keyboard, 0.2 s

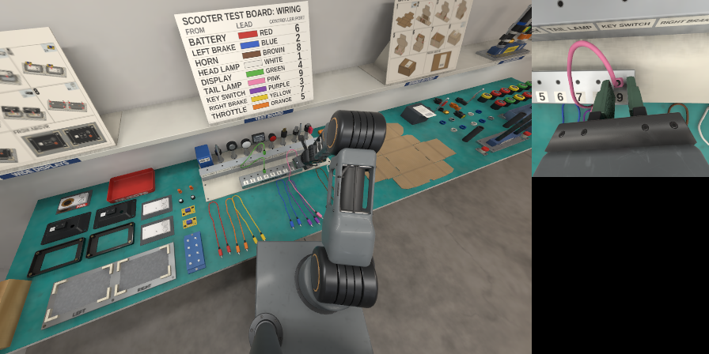R 164 701 581, -24 85 46, 88 -1 48, 22. Base. Head 0 55. Camera 1559, 0 82 57, 100 0 0

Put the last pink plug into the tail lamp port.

> r2 s1
